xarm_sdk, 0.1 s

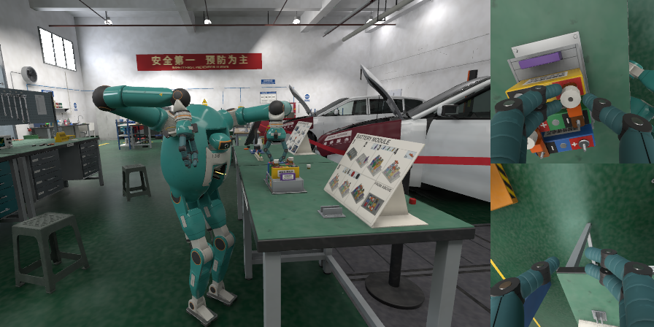R 395 -449 205, 28 -16 -95, -46 84 -28, 31, tips 0 -25 146, 12 24 147, -12 24 147. L 472 26 151, -1 -1 -100, -91 -43 1, 25, tips 0 22 145, 12 -21 146, -12 -20 146. Base. Camera 1101 -1073 378, -58 79 -19, 81 59 -3
right.set_servo_cartesian([395.3, -448.8, 205.1, -163.6, 9.4, -148.4])
right.set_gripper_position(212)
right.move_thumb(0.0, -24.9, 145.6)
right.move_index(11.5, 23.8, 146.6)
right.move_middle(-11.5, 23.5, 146.6)
left.set_servo_cartesian([471.7, 25.7, 151.3, 179.3, -0.1, -64.8])
left.set_gripper_position(170)
left.move_thumb(0.0, 21.8, 145.1)
left.move_index(11.5, -20.8, 146.5)
left.move_middle(-11.5, -20.4, 146.1)
base.move(0.0, 0.0, 0.0)

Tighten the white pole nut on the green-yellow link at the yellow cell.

right.set_servo_cartesian([395.3, -448.7, 205.2, -163.6, 9.4, -148.4])
right.set_gripper_position(211)
right.move_thumb(0.0, -24.6, 146.0)
right.move_index(11.5, 23.9, 146.5)
right.move_middle(-11.5, 24.4, 146.6)
left.set_servo_cartesian([472.3, 25.3, 151.3, 179.3, 0.0, -35.3])
left.set_gripper_position(184)
left.move_thumb(0.0, 22.5, 145.1)
left.move_index(11.5, -21.0, 146.4)
left.move_middle(-11.5, -21.6, 146.1)
base.move(0.1, 0.1, 0.0)
